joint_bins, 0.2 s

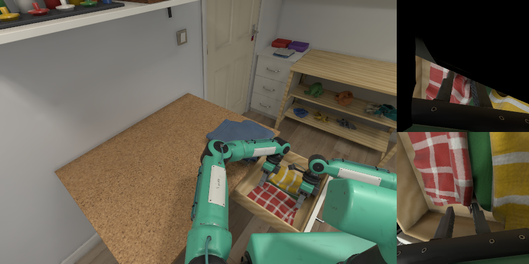R joints 66 50 -83 112 99 -83 10, 435 -178 702, -38 26 -89, 66 -60 -45, 31. L joints 88 -4 -111 64 108 -96 114, 557 -44 700, -35 31 -89, 67 -58 -46, 31. Torso joints 471. Base. Camera -14 247 1555, 75 3 -66, 0 -100 -4

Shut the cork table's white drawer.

129 128 129 129 129 127 129 84 129 129 129 130 128 128 129 83 128 128 128 128
